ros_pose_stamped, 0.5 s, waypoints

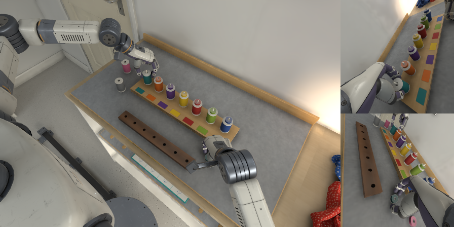R 448 -192 25, 0 0 -100, 71 70 0, 32, tips 15 23 124, 24 71 125, 6 71 125, -10 41 66, -21 39 59. L 570 204 87, -3 -1 -100, -77 64 1, 28, tips 15 -24 124, 24 -67 125, 7 -67 125, -10 -43 56, -22 -41 51. Camera 167 -262 672, 43 37 -82, 63 -78 -2
right_pose: {position: {x: 0.4479, y: -0.1924, z: 0.0247}, orientation: {x: 0.385, y: 0.923, z: 0.002, w: 0.001}}
right_gripper: {position: 0.0324}
right_thumb: {thumb_x: 0.0149, thumb_y: 0.0233, thumb_z: 0.1243}
right_index: {index_x: 0.0235, index_y: 0.0707, index_z: 0.1253}
right_middle: {middle_x: 0.0060, middle_y: 0.0706, middle_z: 0.1248}
right_ring: {ring_x: -0.0097, ring_y: 0.0405, ring_z: 0.0660}
right_little: {little_x: -0.0211, little_y: 0.0387, little_z: 0.0591}
left_pose: {position: {x: 0.5700, y: 0.2036, z: 0.0867}, orientation: {x: 0.425, y: -0.905, z: 0.000, w: 0.015}}
left_gripper: {position: 0.0277}
left_thumb: {thumb_x: 0.0150, thumb_y: -0.0240, thumb_z: 0.1244}
left_index: {index_x: 0.0240, index_y: -0.0669, index_z: 0.1252}
left_middle: {middle_x: 0.0065, middle_y: -0.0665, middle_z: 0.1251}
left_ring: {ring_x: -0.0104, ring_y: -0.0431, ring_z: 0.0557}
left_little: {little_x: -0.0219, little_y: -0.0414, little_z: 0.0507}

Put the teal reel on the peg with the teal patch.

right_pose: {position: {x: 0.4477, y: -0.1923, z: 0.0251}, orientation: {x: 0.385, y: 0.923, z: 0.002, w: 0.002}}
right_gripper: {position: 0.0238}
right_thumb: {thumb_x: 0.0148, thumb_y: 0.0283, thumb_z: 0.1243}
right_index: {index_x: 0.0235, index_y: 0.0657, index_z: 0.1253}
right_middle: {middle_x: 0.0060, middle_y: 0.0666, middle_z: 0.1248}
right_ring: {ring_x: -0.0097, ring_y: 0.0406, ring_z: 0.0662}
right_little: {little_x: -0.0216, little_y: 0.0389, little_z: 0.0583}
left_pose: {position: {x: 0.5700, y: 0.2036, z: 0.0827}, orientation: {x: 0.426, y: -0.905, z: 0.000, w: 0.015}}
left_gripper: {position: 0.0133}
left_thumb: {thumb_x: 0.0160, thumb_y: -0.0270, thumb_z: 0.1239}
left_index: {index_x: 0.0240, index_y: -0.0648, index_z: 0.1252}
left_middle: {middle_x: 0.0065, middle_y: -0.0650, middle_z: 0.1250}
left_ring: {ring_x: -0.0106, ring_y: -0.0434, ring_z: 0.0556}
left_little: {little_x: -0.0215, little_y: -0.0414, little_z: 0.0507}
